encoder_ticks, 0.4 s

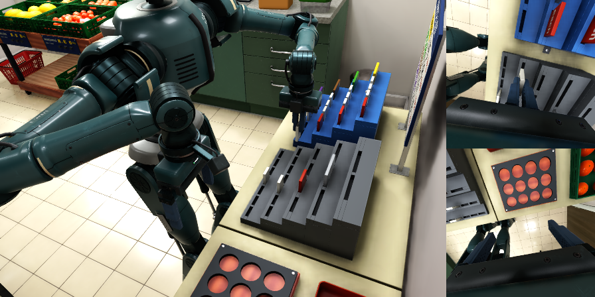R joints 137 89 -124 132 -80 100 -136, 299 -349 283, 0 0 -100, 0 -100 0, 110. L joints 68 40 -80 119 -107 94 -13, 367 123 148, 0 -1 -100, 100 0 0, 7. Torso joints 475. Base. Camera 589 -691 756, -41 66 -63, 89 45 -10
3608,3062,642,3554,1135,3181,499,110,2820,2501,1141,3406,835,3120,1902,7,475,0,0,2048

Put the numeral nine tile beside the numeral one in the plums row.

3609,3062,642,3555,1135,3181,499,110,2773,2720,1150,3467,827,3047,1757,0,475,0,0,2048
